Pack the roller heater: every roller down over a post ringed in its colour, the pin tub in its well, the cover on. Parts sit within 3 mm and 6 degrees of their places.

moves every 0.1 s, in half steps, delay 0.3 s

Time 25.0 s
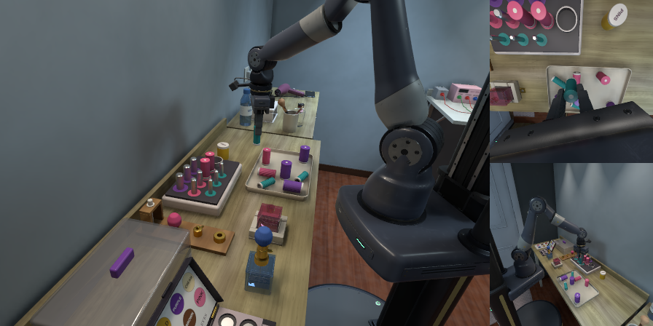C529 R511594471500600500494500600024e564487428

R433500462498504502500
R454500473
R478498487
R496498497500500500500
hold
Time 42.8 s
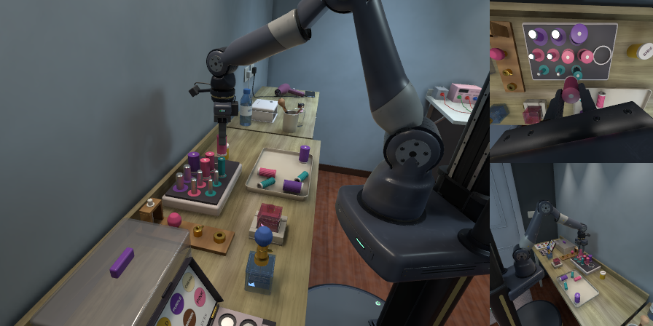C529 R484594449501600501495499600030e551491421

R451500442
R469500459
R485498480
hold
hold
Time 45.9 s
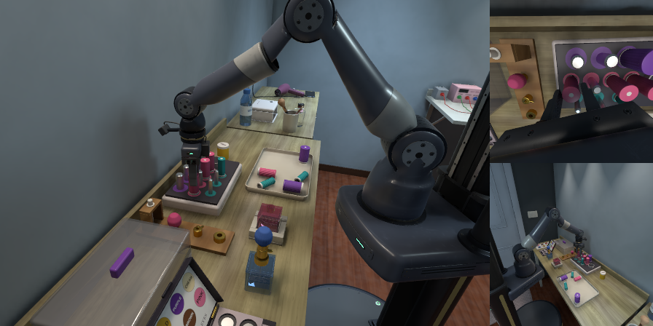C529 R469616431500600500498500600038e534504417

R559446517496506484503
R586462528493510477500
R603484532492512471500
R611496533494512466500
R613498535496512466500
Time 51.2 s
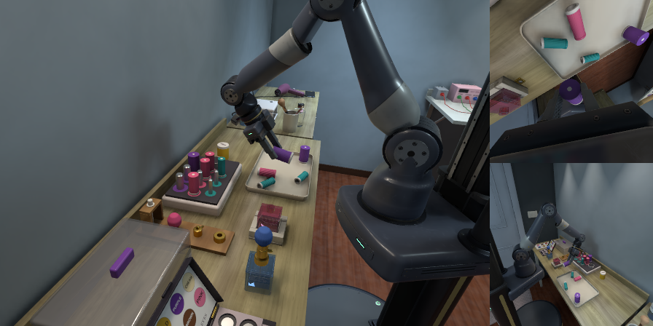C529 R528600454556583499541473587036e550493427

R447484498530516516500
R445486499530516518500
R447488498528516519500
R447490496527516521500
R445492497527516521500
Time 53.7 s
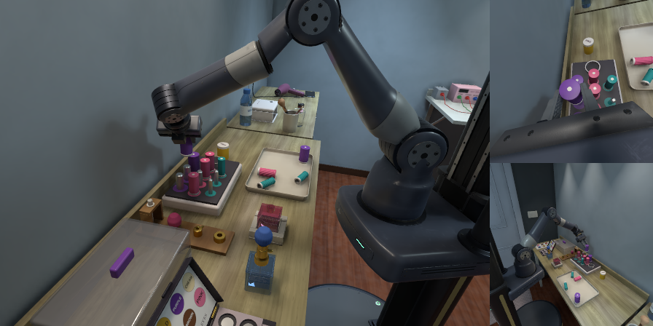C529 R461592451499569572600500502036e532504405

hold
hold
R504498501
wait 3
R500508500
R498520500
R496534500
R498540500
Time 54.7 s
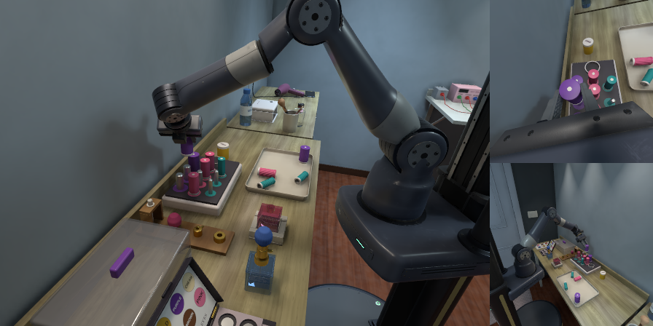C529 R461592451499570572600500502036e532505405

R500538500
R502532500
R502530500
R502530500
R502538500
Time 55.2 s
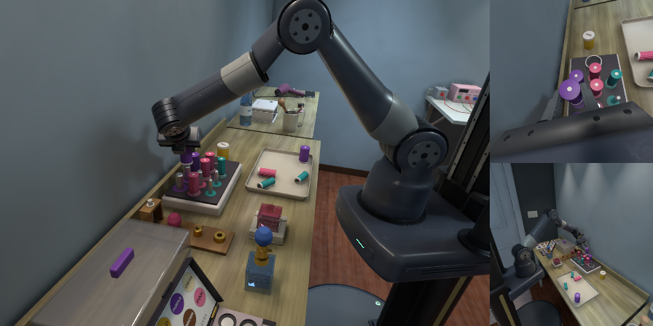C529 R460602451499569572600500502036e528510405

R502542502
R502538502
R502526500500500500510
R504514500500500500509
hold
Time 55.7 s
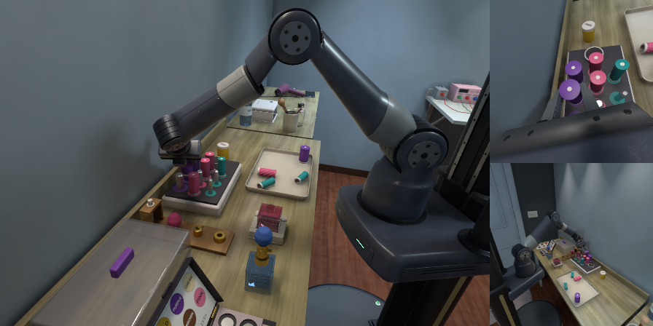C529 R460612451499569572600500502036e524515406

hold
hold
hold
R502478500
R502454502
R513440504496496500500
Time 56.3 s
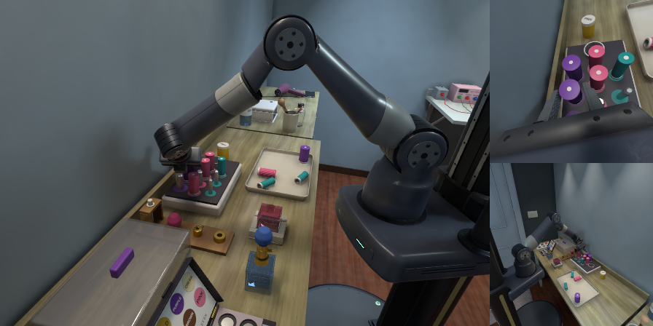C529 R461615451499569572600500502045e523516406

R528442511494488499500
R547460518490478497500
R561486523483470496500
R568500526484468498500
R570500526486466500497
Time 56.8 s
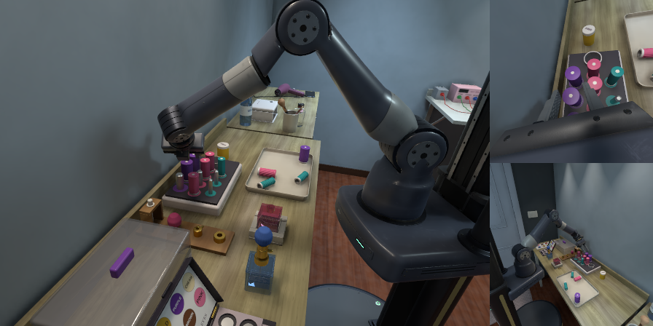C529 R464603452495572569600499508045e533503408

R571498523486464500497
R571498523488464499500
R572500525490464501500
R571500524490464503500
R567498522493466505500
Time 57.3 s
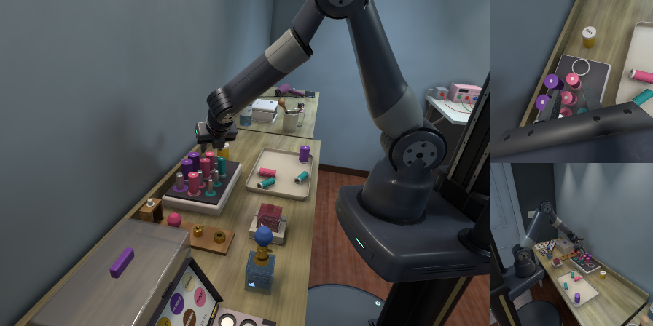C529 R483602459476581554592501539042e552489415

R559498521495468505500
R544500515496476502500
R531500510496484502500
R521500506498490502500
R513498504500492500500
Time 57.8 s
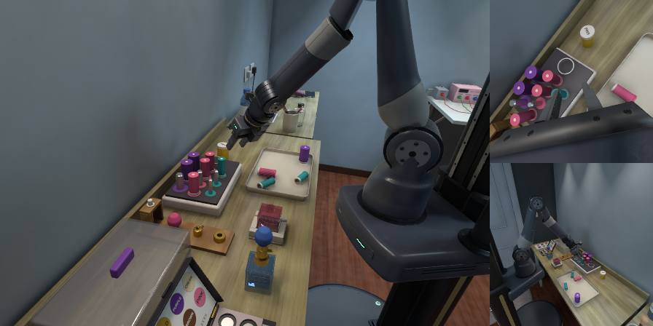C529 R500602465458583538575508566042e567483420

R511500505500494500500
R506498503
R506498503498498500500
R506500501498496500500
R506500501
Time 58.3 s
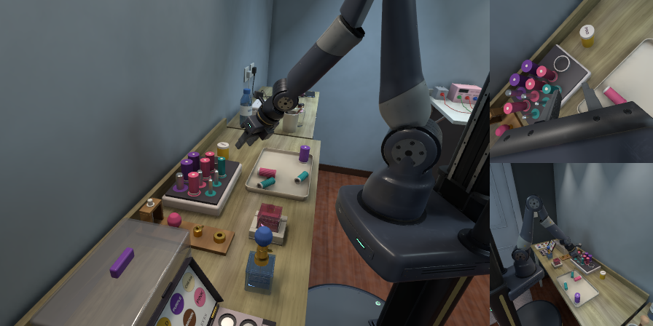C529 R504602466454582533569510571042e569482421

R504498501
R504498501498496500500
R504498501
R504500501498496502500
R506500501498496502500
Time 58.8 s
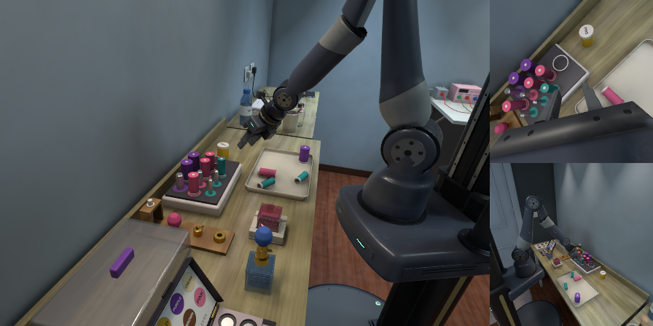C529 R506602466454582533568510572042e570482422

R506500501498496502500
R506500501498496502500
R506500503498496502500
R508500503499494504500
R510500503500494504500e507500505
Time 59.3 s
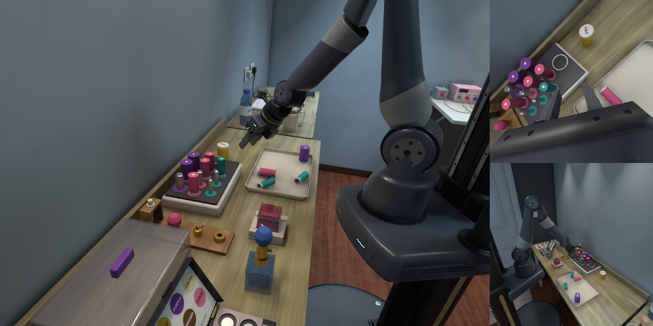C529 R507602467453582531567510574042e571482422

R515500504500494502500
R517502508500490502500
R523506509500486504500
R536500512501482508500
R546502515501476508500
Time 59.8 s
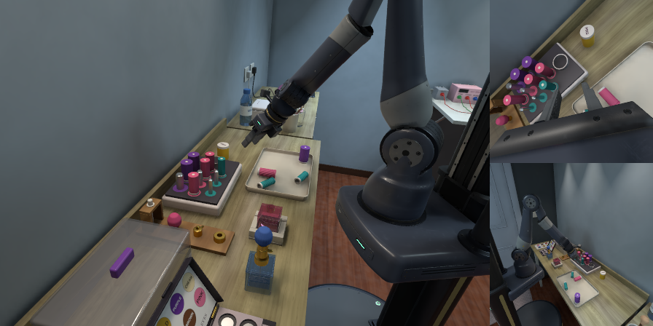C529 R509602468450582528563512577042e573482424

R557508521501470510500
R565516524502468514500
R567530522504468516500
R559544519504472514500
R538548512503482510500
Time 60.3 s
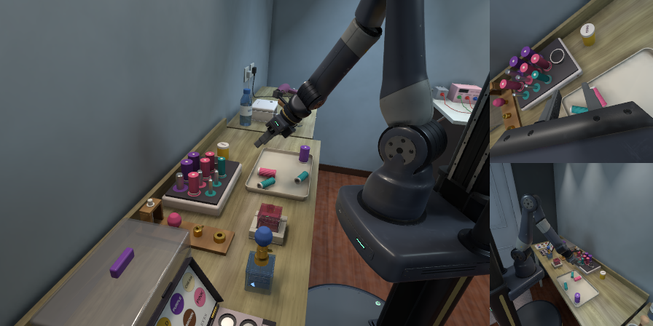C529 R521603472439577516544516588042e579483433

R517542506502492504500
R506528501500496500500
R502510500
hold
hold
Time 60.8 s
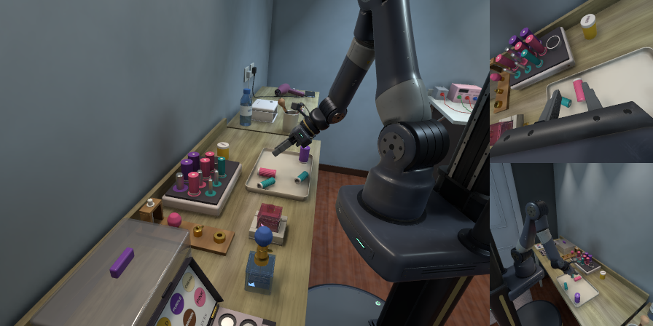C529 R532614475430571506526517595042e581491451

hold
hold
R498500498
R498500496
hold
hold
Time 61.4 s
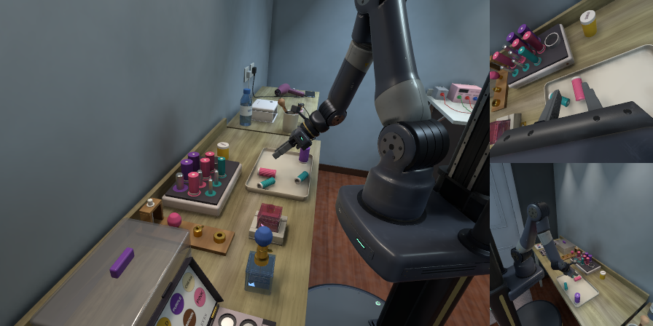C529 R532614475430571506526518595042e581491450

R500500500
R500502500
R500510498
R501522496
R501538496
R501552496
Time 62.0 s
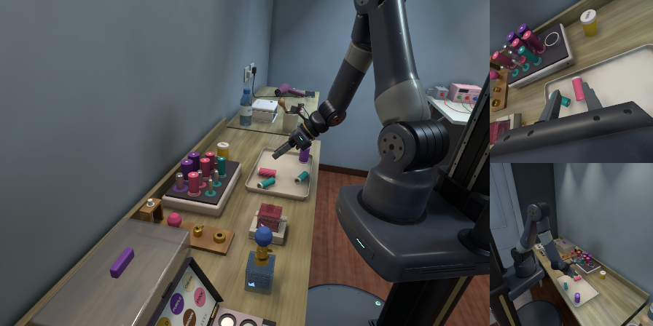C529 R532615475430571506526518595042e580492451

R502558498
R500556500
R500544500
R500530498502500500479
R502516498
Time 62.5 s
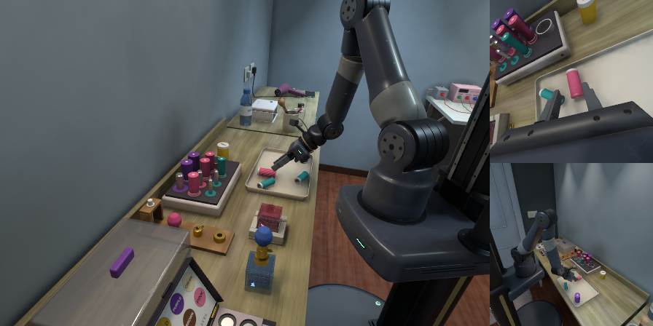C529 R532629474430571506526518595042e576503463

R500506500500500500500
hold
hold
hold
hold
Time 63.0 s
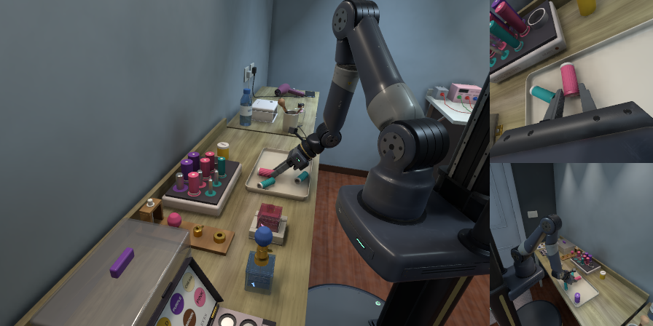C529 R532633474430571506526517595030e574507467

hold
R500480500
R500456498502500500500
R495426495506498497500
R487408492509494493500
R476404487519490488500
R470414482524486485500
R465432480526486483500
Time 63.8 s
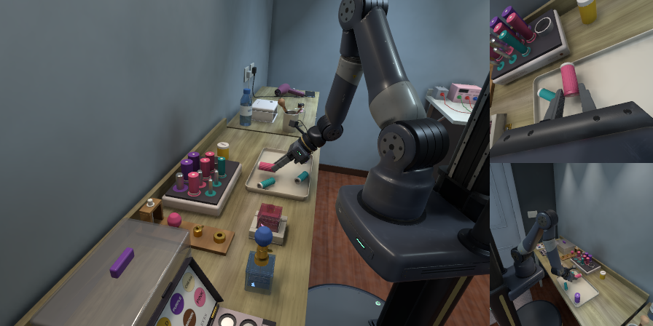C529 R531622474431572507525514596030e577494453

R466448482526484483500
R466462482526484483500
R468468482526484481500
R472476485522486483500
R476482489517488488500
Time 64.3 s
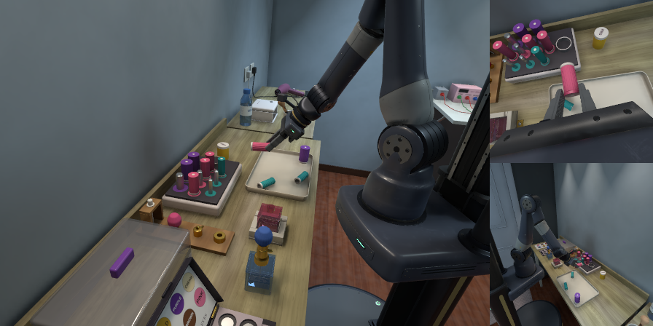C529 R523603469441579516512489599030e580481427

R481488490513490488500
R485492492511492491500
R487492494509494491500
R489494493507494491500
R489494493507494493500
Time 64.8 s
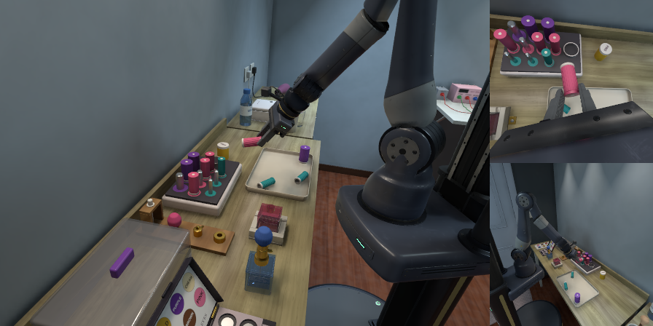C529 R516597466450583524498471596030e580479419

R489494493509494493500
R489494493509494491500
R487494494509494491500
R487496492509492491500
R485494492511490489500
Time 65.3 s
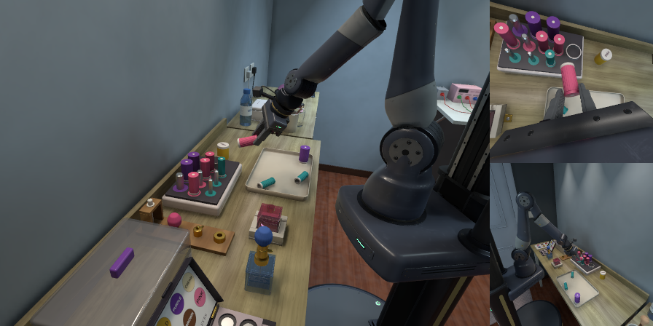C529 R513596464455585528490464593030e579479417

R481492490512488486500
R476492487516488482500
R470492484520484479500
R466492484521482477500
R466494484519482475500
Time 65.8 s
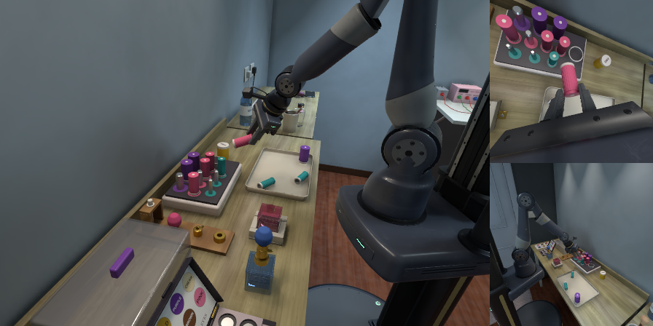C529 R508594462462586532477457587030e577479415

R466494482519482474500
R468494482519482474500
R468494482517482474500
R465494480517482472500
R468494482517482472500
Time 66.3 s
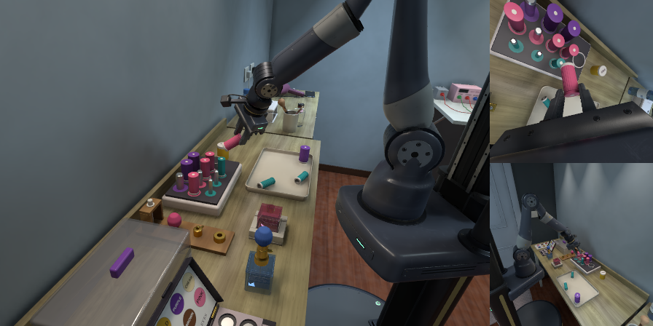C529 R499593457476587543453450573030e568481412

R468494482515482472500
R468494482515482472500
R468494482512482470500
R468494482512482470500
R468494482512482470500
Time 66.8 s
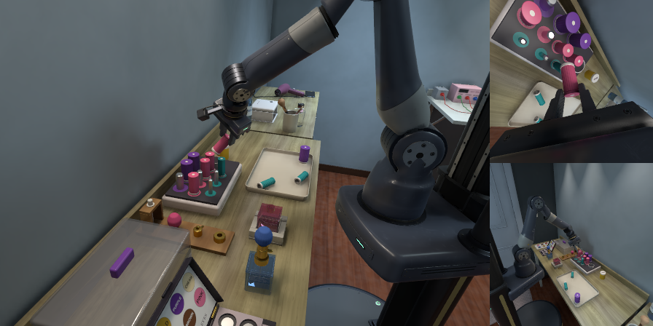C529 R490591452490584553429457555030e556486409

R468494482512484468500
R468496482510484469500
R468498482510484469500
R468500482510484469500
R470502484509486471500
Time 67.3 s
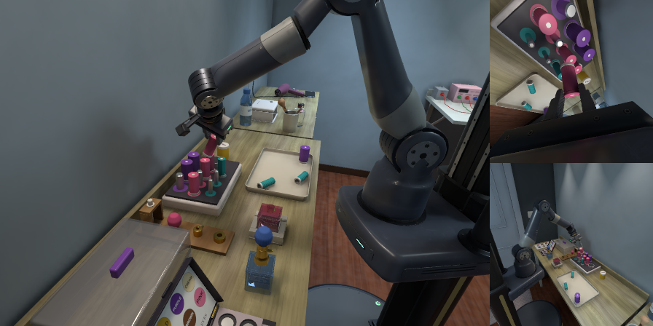C529 R480590447505578562411475538030e544494405

R476506487507488477500
R485510492504492483500
R494508497501496492500
hold
R502498500500500500500
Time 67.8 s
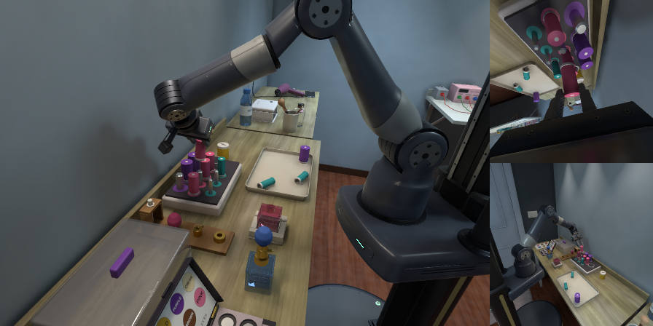C529 R472591443516570569403497525030e533503402

hold
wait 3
R502498502
R502498504
hold
hold
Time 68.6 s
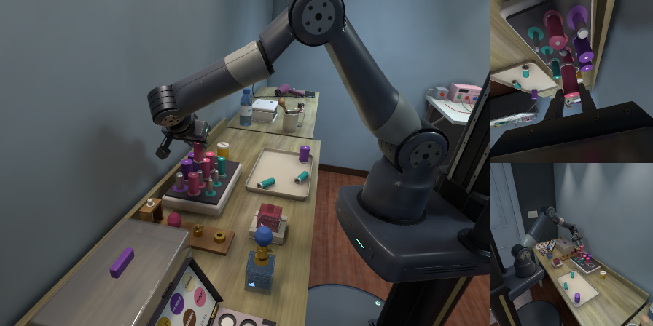C529 R471592442517570570403500524030e532504402

hold
R502510500500500496500
R500524502497500492500
R500536502
R502540502500500498500
R502538500
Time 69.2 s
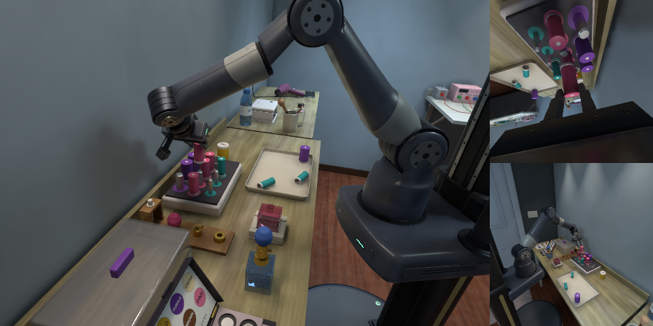C529 R471594443519570569403503524030e531506402

R502536500
R502542500
R502548500
R502544500
R502534502500500500510
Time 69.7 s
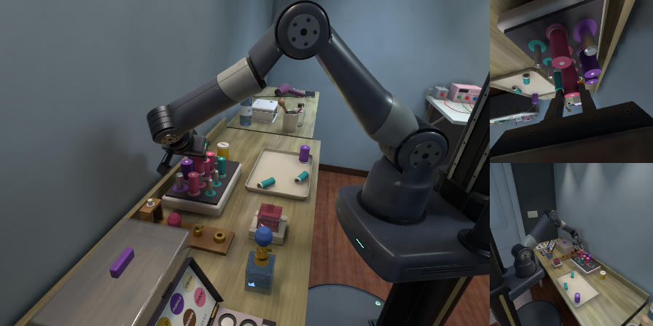C529 R471605443520570569403504524030e526512402

R500516502500500500508
R502504502
hold
R502498500
hold
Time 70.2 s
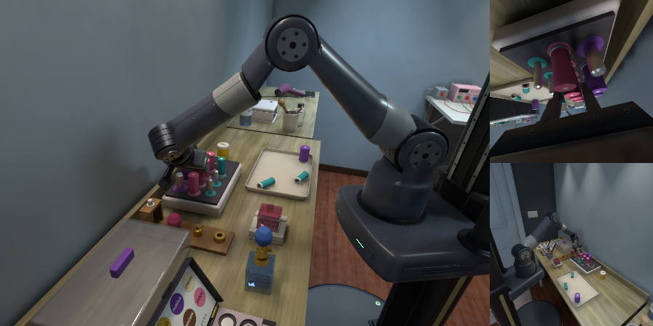C529 R471613443520569569403504524038e523516402

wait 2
R502476502
R507456505498500500500
R531450520495504505500
R559460539493510509503
R579474555489514511500
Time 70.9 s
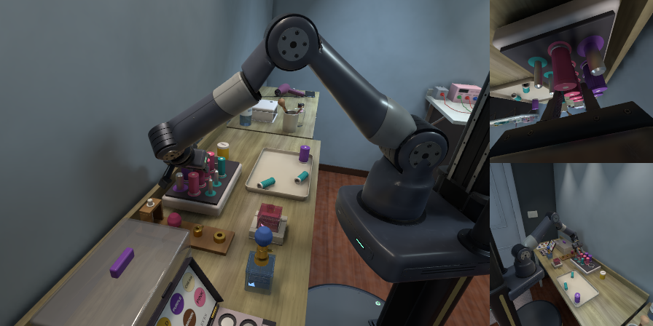C529 R471610443520570569403504524038e525513402

R588488562487516512500
R592496563489516509500
R592498563489516509500
R592498563487518512500
R595500565487518512500
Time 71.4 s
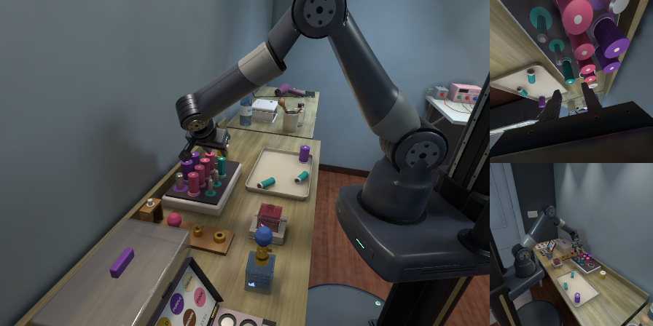C529 R487603454520576561405499533041e537500410

R592500561489518509503
R592500561489518507500
R590500562489518507500
R590500562489518507500
R592500561489518507500
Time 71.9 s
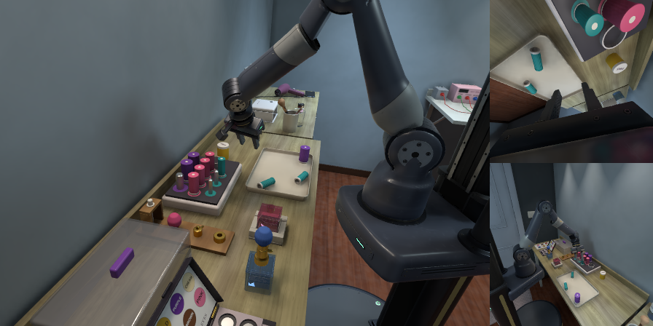C529 R515603472521585548413494549044e555489423

R592500563489518505500
R590500562489518505500
R590502562489520505503
R592508563489520505500
R590516562490518503500
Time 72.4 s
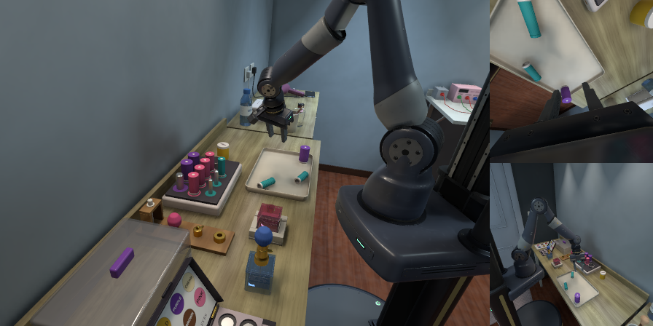C529 R539603489522591534423495564044e569486432

R583532554490518503500
R570550546492516503500
R544554531496510500500
R520548514498504500500
R506528503
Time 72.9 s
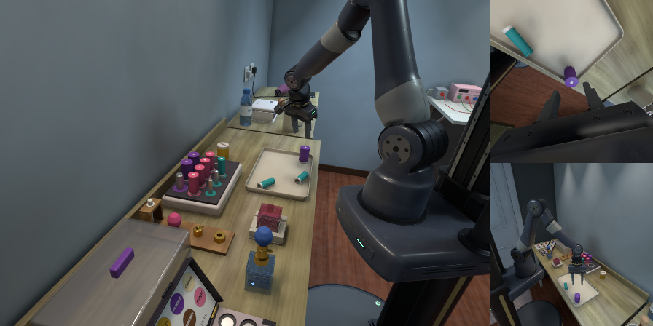C529 R563609505522595520436499577047e576490446

hold
hold
hold
R500500498
hold
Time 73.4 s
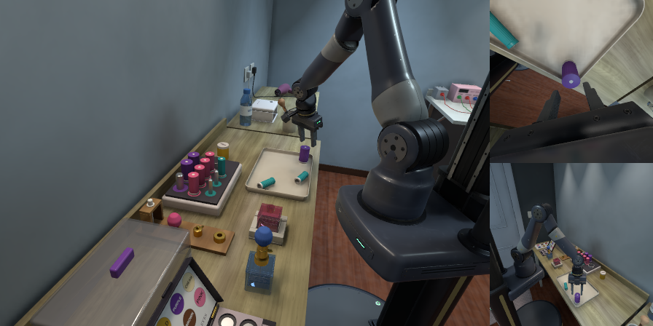C529 R567617508522596518439500579047e576493451

R498504500
R496514500
R496524500
R496534500
R498536500
R500530500
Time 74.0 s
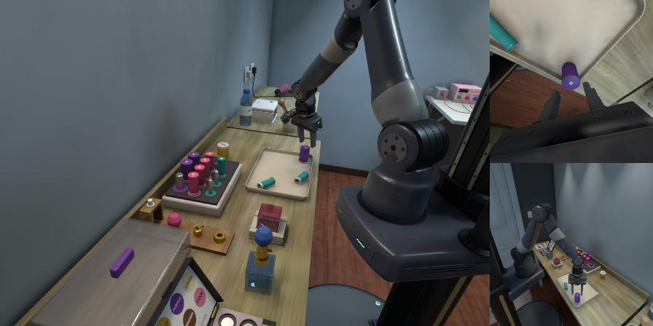C529 R567619508523596518439500579047e574495453

R500518500500500500481
R500508498
R500502498
hold
hold
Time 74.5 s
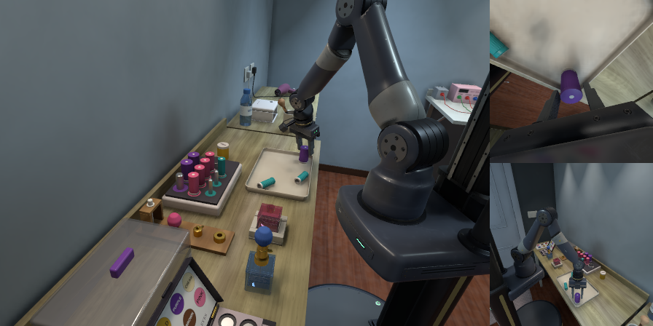C529 R566627508523596518439500579040e572499457

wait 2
R502480498
R500454498
R493426495500498500500
R485406490500496500500
R473400479498492500500
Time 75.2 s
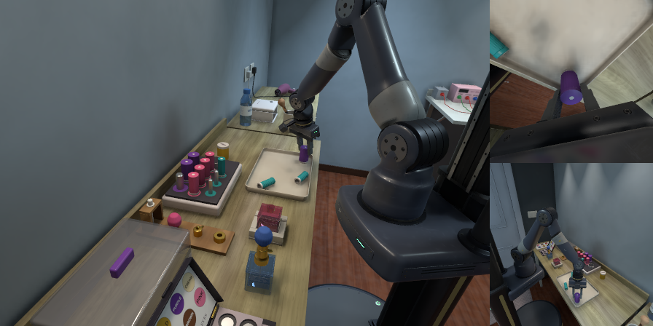C529 R566624508523596518439500579037e574496454

R458406471498486500500
R441418461498480500500
R428436452496478502500
R417452446496474502500
R412470442496472502500
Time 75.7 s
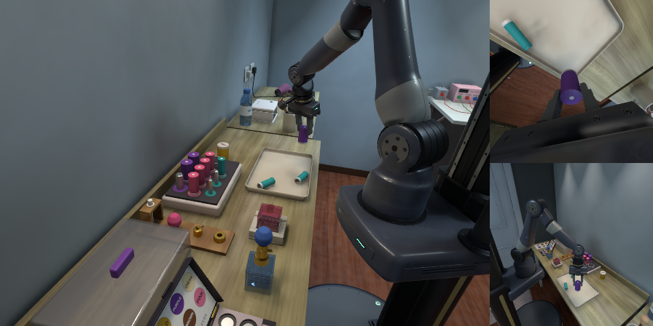C529 R559600503521596519432500574037e578485437

R410484442498472502500
R406492439498472502500
R408498439498472502500
R406500439498470502500
R406500439498470502500
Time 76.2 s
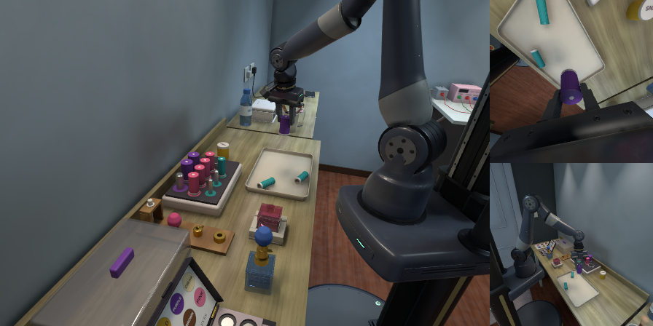C529 R536590489515597521416501555037e574482427

R406500439498470502500
R408500439500470502500
R408500439500470502500
R410498440500472502500
R408500441500472502500
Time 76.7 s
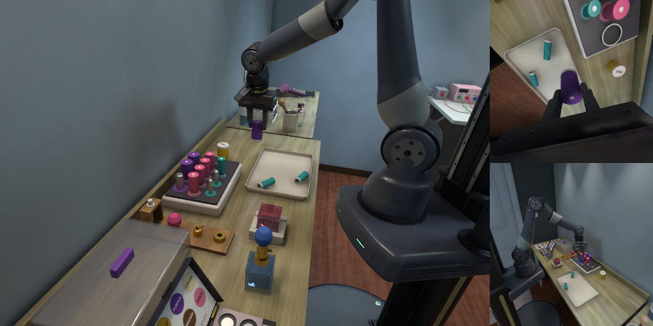C529 R510590472507597523404500529037e564485422

R408500439502470502500
R408500439502470500500
R408498441502470500500
R408500441502470502500
R412504442502472502500
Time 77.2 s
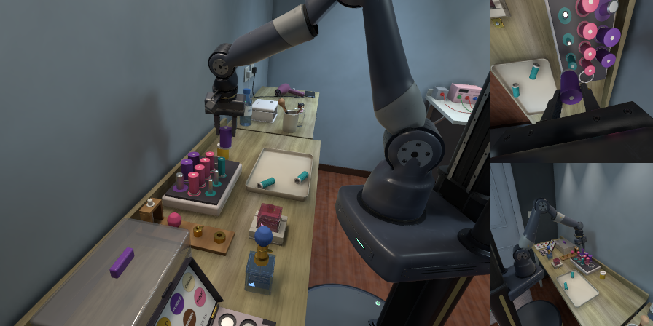C529 R485590456500597526400500502037e552490417

R417510446504474501500
R436516457504480501500
R460518473502486502500
R482510488
R496502497500498500500
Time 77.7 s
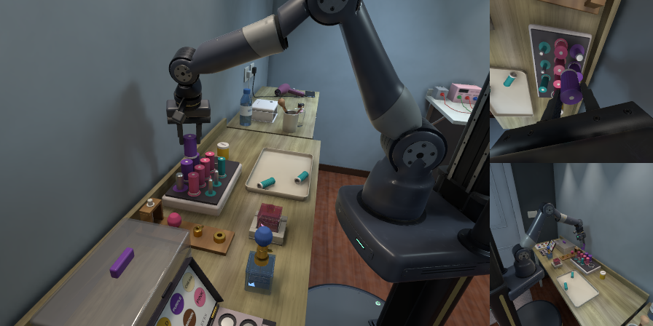C529 R461592441493596528403500476037e539498411

hold
hold
R503512506
R499526508
R499538506
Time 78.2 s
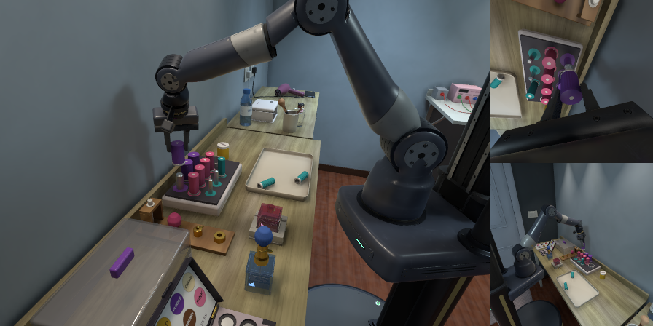C529 R457594438492596528404500472037e537500411

R500540502
R504540500
R502534500
R502540500
R502550502
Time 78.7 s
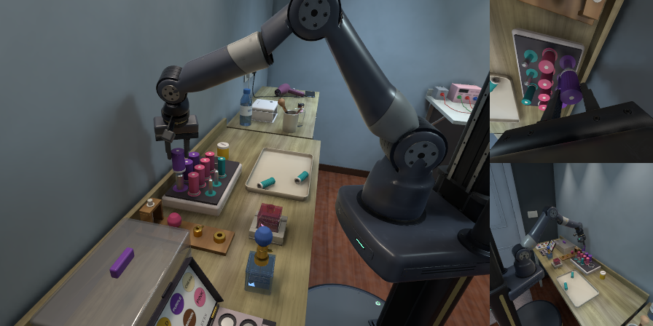C529 R457603439492596528404500472037e533504412

R502546500
R502534500500500500510
R502516500498500500508
hold
hold
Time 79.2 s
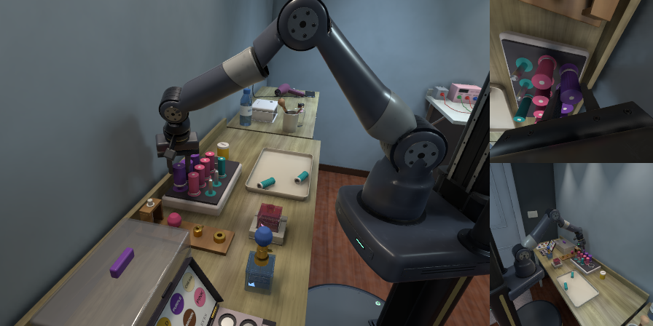C529 R457615439492596528404500472037e529509412

hold
hold
R502480500
R504458501
R510440503499502504500
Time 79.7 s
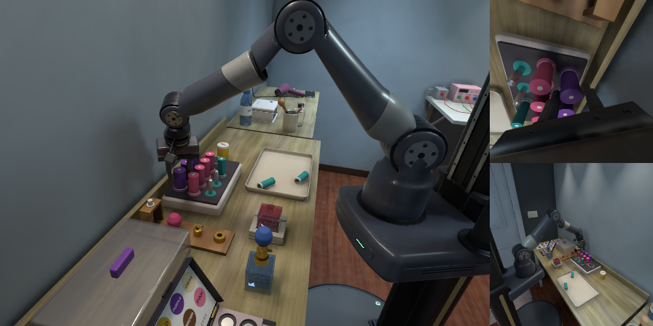C529 R457616439492596527404500472045e529509412

R521440507495508507500
R538460512487516512500
R552486516480520515497
R559498521478524517500
R559500521478524517500
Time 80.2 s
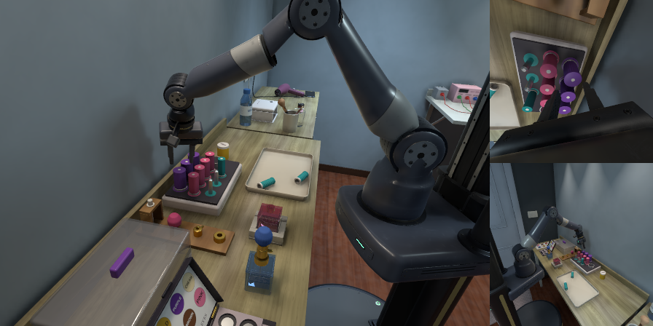C529 R461604440489596524403494478045e537500413

R559500519478524515500
R561498519475524513500
R561498521475524513500
R559498521475524513500
R559500519475524511497
